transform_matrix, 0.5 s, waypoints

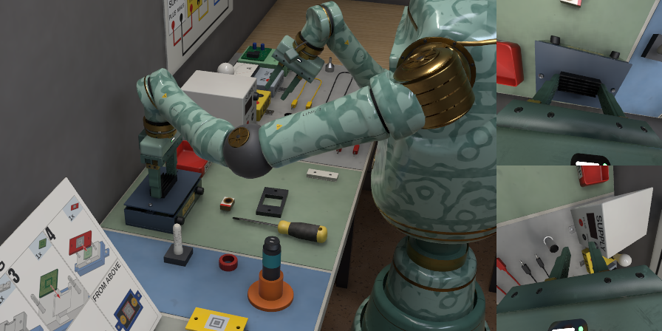R 416 -244 144, 50 0 -87, 87 -2 50, 35. L 572 105 68, 1 0 -100, 3 100 0, 71. Base. Camera 55 1294 900, 23 -82 -52, -96 -27 1
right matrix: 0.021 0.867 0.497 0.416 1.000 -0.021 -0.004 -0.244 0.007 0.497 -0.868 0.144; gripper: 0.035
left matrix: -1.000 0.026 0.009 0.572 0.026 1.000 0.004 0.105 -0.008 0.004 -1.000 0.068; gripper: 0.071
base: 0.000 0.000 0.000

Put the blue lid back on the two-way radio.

right matrix: 0.021 0.867 0.498 0.416 1.000 -0.021 -0.004 -0.244 0.007 0.497 -0.867 0.144
left matrix: -1.000 0.026 0.009 0.572 0.026 1.000 0.004 0.104 -0.008 0.004 -1.000 0.067; gripper: 0.061
